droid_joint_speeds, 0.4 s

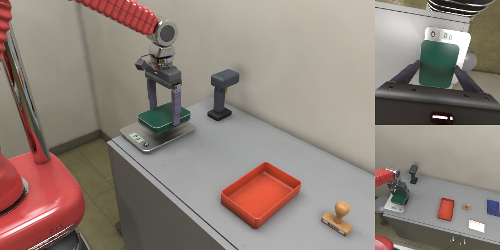R joints -82 19 103 0 58 -8, 96 523 81, 1 -1 -100, -100 0 -1, 112. Camera 812 2 591, -64 56 -53, 66 76 0

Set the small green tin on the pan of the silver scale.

[-0.08, 0.04, 0.04, 0.00, -0.08, 0.08, 0.20]
